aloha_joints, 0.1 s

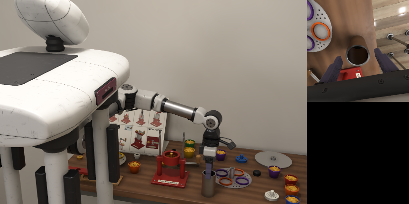R joints 6 96 100 93 84 80 -8, 576 -430 109, 0 0 -100, -100 1 0, 76. Torso joints 681. Base. Camera -791 -505 874, 92 21 -33, 23 -97 1
[0.110, 1.676, 1.744, 1.622, 1.469, 1.392, -0.131, 0.69, 0.681, 0.000, 0.000, 0.000]

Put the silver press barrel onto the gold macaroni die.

[0.116, 1.646, 1.774, 1.616, 1.500, 1.363, -0.134, 0.69, 0.681, 0.000, 0.000, 0.000]
